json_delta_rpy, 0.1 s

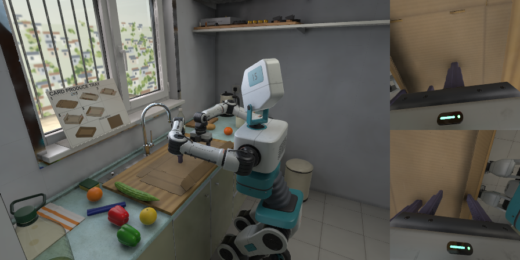R 390 9 66, -3 1 -100, -100 0 3, 77. L 515 65 38, 2 0 -100, 100 1 2, 0. Base. Camera -259 1123 761, 49 -79 -37, -86 -52 -3

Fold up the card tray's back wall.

{"right": {"position": {"x": 1.4, "y": 0.1, "z": -3.6}, "grip": 0.59}}
